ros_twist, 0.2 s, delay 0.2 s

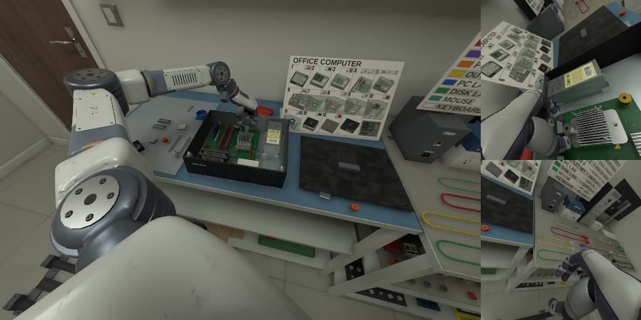R 421 -270 186, 0 0 -100, 100 0 0, 37, tips 15 20 124, 24 73 125, 6 73 125, -10 40 66, -22 39 60. L 537 452 77, 0 1 -100, -79 61 0, 13, tips 15 -26 125, 15 -67 125, 6 -43 74, -10 -40 66, -21 -39 59. Base. Head 45 48. Camera 105 56 510, 47 48 -74, 71 -70 0

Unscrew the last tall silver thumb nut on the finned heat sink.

right_twist: {linear: {x: 0.000, y: 0.000, z: 0.000}, angular: {x: 0.00, y: 0.00, z: 0.00}}
right_gripper: {position: 0.037}
right_thumb: {thumb_x: 0.000, thumb_y: 0.000, thumb_z: 0.000}
right_index: {index_x: 0.000, index_y: 0.000, index_z: 0.000}
right_middle: {middle_x: 0.000, middle_y: 0.000, middle_z: 0.000}
right_ring: {ring_x: 0.000, ring_y: 0.000, ring_z: 0.000}
right_little: {little_x: 0.000, little_y: 0.000, little_z: 0.000}
left_twist: {linear: {x: -0.002, y: 0.001, z: -0.002}, angular: {x: 0.00, y: -0.01, z: -2.19}}
left_gripper: {position: 0.013}
left_thumb: {thumb_x: 0.000, thumb_y: 0.000, thumb_z: 0.000}
left_index: {index_x: 0.000, index_y: 0.000, index_z: 0.000}
left_middle: {middle_x: 0.000, middle_y: 0.000, middle_z: 0.000}
left_ring: {ring_x: 0.000, ring_y: 0.000, ring_z: 0.000}
left_little: {little_x: 0.000, little_y: 0.000, little_z: 0.000}
cmd_vel: {linear: {x: 0.000, y: 0.000}, angular: {z: 0.00}}
head: {pan: 0.00, tilt: 0.00}
